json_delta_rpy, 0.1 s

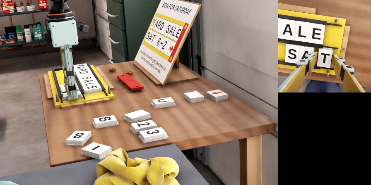R 675 73 40, 0 0 -100, 0 -100 0, 52. Camera 586 -1341 456, 21 93 -30, 96 -25 -9

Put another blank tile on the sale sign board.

{"arm": {"position": {"x": 0.3, "y": -1.1, "z": 8.1}, "grip": 0.33}}
